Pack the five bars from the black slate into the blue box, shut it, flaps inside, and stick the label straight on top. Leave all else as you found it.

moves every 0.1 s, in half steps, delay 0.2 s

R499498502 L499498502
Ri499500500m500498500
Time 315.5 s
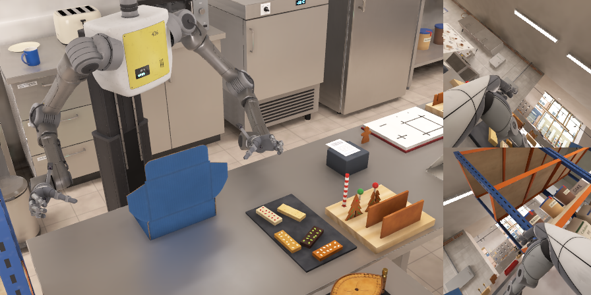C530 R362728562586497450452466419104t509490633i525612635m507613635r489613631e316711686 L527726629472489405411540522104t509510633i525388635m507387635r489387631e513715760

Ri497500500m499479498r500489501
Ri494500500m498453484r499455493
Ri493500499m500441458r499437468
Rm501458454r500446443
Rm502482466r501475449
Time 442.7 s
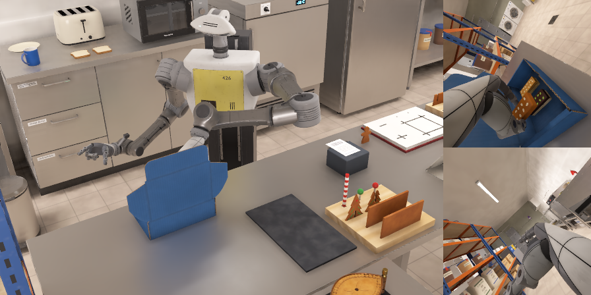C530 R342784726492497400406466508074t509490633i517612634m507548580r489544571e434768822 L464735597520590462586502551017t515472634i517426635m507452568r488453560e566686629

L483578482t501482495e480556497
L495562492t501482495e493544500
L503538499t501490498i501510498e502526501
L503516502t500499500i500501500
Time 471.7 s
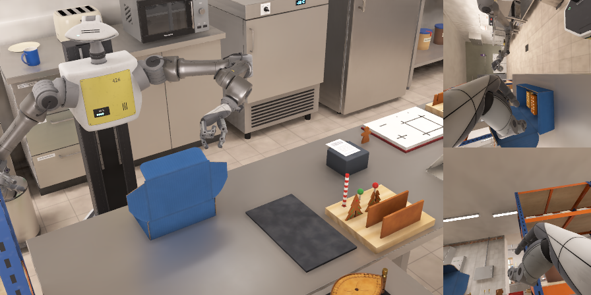C530 R325720578592506462485414451019t515526634i516575636m507547581r489544571e247763684 L485717629500567425600498497018t515474634i516425635m507453580r489456571e514689749

hold
hold
hold
hold
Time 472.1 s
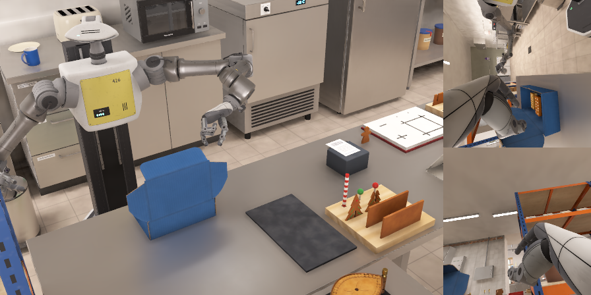C530 R325720578592506462485414451019t515526634i516575636m507547581r489544571e247763684 L485716629496565424600500495018t515474634i516425635m507453580r489456571e514690750

R502498501 L498498503
R509496496
R519494488499500502500
R533494480497502505500e515496467
R546492474498502508500e519494458
R558488470497502510500e526496446
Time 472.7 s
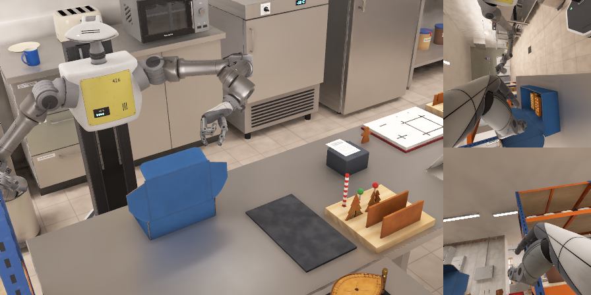C530 R328720576592506462486414452019t515526634i516575636m507547581r489544571e248763682 L484715629496565424600500495018t515474634i516425635m507453580r489456571e514690750

R572484466495502511500e531494437
R586480466495500516500
R599478469492498521500
R610474473490496524500
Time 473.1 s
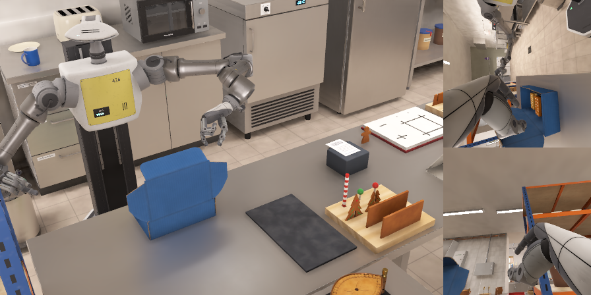C530 R342717568591512461492411455019t515526634i516575636m507547581r489544571e253762670 L484716629496565424600500495018t515474634i516425635m507453580r489456571e514689750

R620470479487496529500
R627466488485494533500e555458409
R630464497482490538500e558446409
R634464511476486544500e560436410
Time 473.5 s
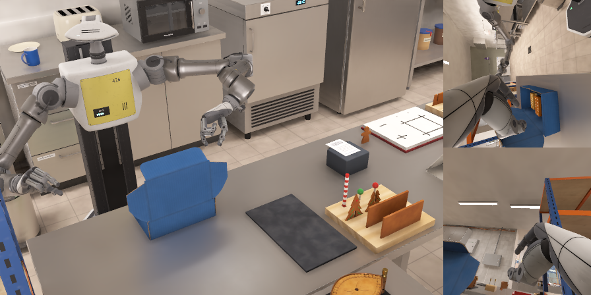C530 R367713562589526462511408462019t515526634i516575636m507547581r489544571e264757652 L484716629496565424600500495018t515474634i516425635m507453580r489456571e514689750

R629470520469482551500e559422412
R609488522463482557500e548410421
R576510521459480559500e527408439
R545526518458476557500e514412454
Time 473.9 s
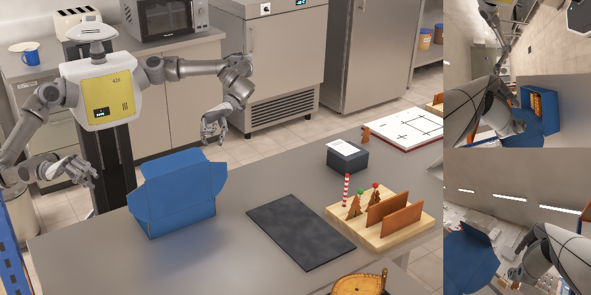C530 R396708563580548464546412484019t515526634i516575636m507547581r489544571e277744633 L485716629496565424600500495018t515474634i516425635m507453580r489456571e514689750

R524532519459472552500e506414464
R509530520459470548500e502414471
R498524522461466544500e503420476
R492518525462464540500e501426482
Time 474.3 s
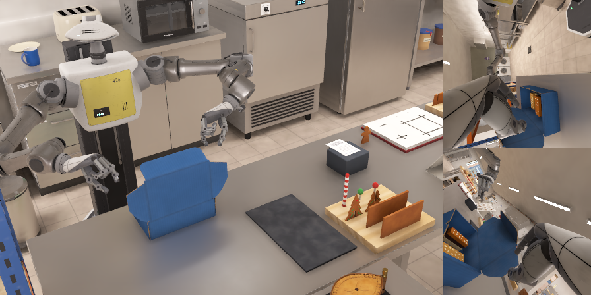C530 R405715567563565458576438520019t515526634i516575636m507547581r489544571e281726622 L485716629496565424600500495018t515474634i516425635m507453580r489456571e514689750

R486512527464462532500e505430484
R482504526469460528500e502434489
R480498525472460523500e502438492
R480494525476464516500e500448496
